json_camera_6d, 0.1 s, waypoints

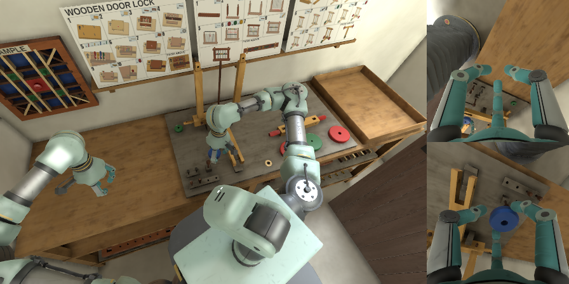R 18 46 924, -2 56 83, -98 14 -12, 53, tips 0 -31 145, 33 15 146, -34 15 146. L -381 148 746, -1 56 83, -99 -14 8, 27, tips 0 22 146, 19 -11 146, -19 -11 146. Base. Camera 1780, 2 -56 -83
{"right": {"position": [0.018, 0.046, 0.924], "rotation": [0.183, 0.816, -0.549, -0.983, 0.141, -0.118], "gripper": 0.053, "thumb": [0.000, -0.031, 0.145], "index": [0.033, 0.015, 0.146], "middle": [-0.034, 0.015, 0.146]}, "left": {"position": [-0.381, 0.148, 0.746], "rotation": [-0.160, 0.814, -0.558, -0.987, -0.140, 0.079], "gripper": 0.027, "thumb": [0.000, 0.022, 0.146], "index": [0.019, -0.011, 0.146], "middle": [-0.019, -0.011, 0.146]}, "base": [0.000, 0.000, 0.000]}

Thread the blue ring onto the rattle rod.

{"right": {"position": [0.018, 0.046, 0.924], "rotation": [0.187, 0.818, -0.544, -0.982, 0.147, -0.116], "gripper": 0.039, "thumb": [0.000, -0.030, 0.145], "index": [0.022, 0.013, 0.143], "middle": [-0.022, 0.013, 0.144]}, "left": {"position": [-0.381, 0.148, 0.746], "rotation": [-0.157, 0.816, -0.556, -0.987, -0.137, 0.079], "gripper": 0.027, "thumb": [0.000, 0.022, 0.146], "index": [0.018, -0.010, 0.146], "middle": [-0.018, -0.010, 0.146]}, "base": [0.004, 0.007, 0.009]}
